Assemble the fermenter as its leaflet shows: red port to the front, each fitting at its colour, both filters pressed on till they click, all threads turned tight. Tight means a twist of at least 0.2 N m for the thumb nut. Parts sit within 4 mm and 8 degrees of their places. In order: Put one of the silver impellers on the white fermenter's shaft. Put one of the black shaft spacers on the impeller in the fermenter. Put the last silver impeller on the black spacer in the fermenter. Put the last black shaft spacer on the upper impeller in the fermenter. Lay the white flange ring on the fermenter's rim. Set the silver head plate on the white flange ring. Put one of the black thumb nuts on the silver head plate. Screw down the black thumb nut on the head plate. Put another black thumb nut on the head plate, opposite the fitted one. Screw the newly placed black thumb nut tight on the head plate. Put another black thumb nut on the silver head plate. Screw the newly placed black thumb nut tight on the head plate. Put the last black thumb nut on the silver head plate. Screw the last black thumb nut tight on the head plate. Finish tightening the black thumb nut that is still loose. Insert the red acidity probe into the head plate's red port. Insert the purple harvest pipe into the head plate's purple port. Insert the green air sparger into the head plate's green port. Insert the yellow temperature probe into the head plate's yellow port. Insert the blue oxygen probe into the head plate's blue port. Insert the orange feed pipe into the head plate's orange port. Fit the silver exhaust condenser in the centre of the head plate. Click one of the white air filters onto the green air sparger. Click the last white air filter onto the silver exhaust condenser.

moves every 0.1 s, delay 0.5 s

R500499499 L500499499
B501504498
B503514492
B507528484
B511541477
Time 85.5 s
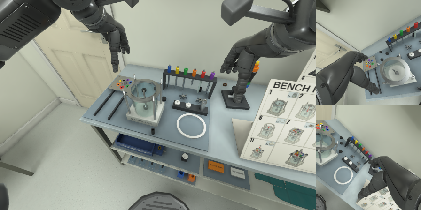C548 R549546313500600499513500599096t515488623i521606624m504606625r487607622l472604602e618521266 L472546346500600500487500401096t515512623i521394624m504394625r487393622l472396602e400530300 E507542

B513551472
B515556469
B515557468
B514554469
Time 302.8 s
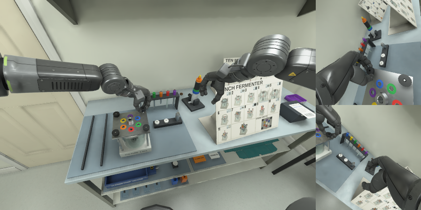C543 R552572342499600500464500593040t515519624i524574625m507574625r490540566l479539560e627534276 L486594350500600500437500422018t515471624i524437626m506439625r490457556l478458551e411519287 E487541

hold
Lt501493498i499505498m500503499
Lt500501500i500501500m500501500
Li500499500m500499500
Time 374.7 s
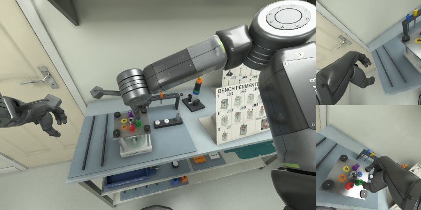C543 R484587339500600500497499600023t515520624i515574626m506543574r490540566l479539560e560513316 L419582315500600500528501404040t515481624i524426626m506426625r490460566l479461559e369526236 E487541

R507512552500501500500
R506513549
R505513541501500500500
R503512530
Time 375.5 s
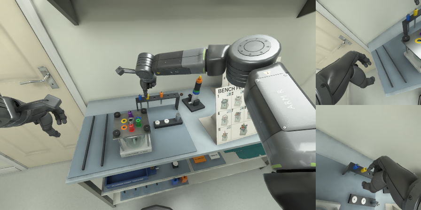C543 R488595382500600499498501600024t515520624i515574626m506543574r490540566l479539560e558529321 L418583315499600500528500404040t515481624i524426626m506426625r490460566l479461559e369526236 E487541

hold
hold
R500508500t500503500i500496500
R500516500t500505500i500494500
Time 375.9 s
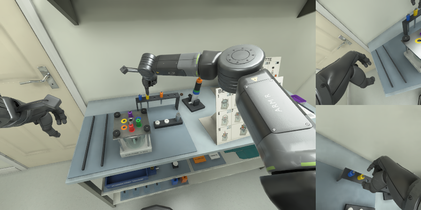C543 R489599390500600500498500600024t515520624i515574626m506543574r490540566l479539560e555533322 L419582315500600500528500404040t515481624i524426626m506426625r490460566l479461559e369526235 E487541

R501520500t500505500i500494500
R501516500t500504500i500494500
R502510499t500504500i500494500
Ri500494500
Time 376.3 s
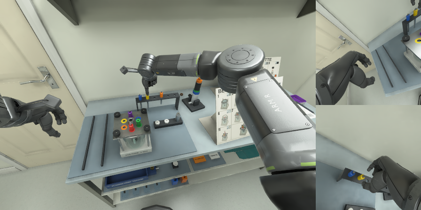C543 R489600391500600500497500600023t515521624i515573626m506543574r490540566l479539560e555534322 L418582315500600500528500404040t515481624i524426626m506426625r490460566l479461559e369526236 E487541

Rt500504500i500493500
Rt500504500i501493500
Rt500504500i501494499
Rt500501500i500499499
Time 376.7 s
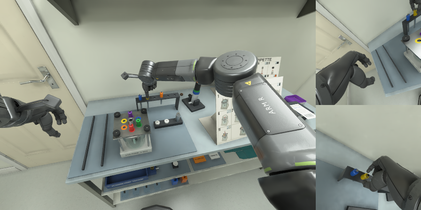C543 R489607391500600500497500600013t515526624i515566626m506543574r490540566l479539560e554537323 L418583315500600500528500404040t515481624i524426626m506426625r490460566l479461559e369526235 E487541

Rt500505499i501493498m500500499
Rt501510497i502488496m500500497r500500497l500500498
Rt501514496i502484495l501500497
R501492499i502485495m500500497r500500497
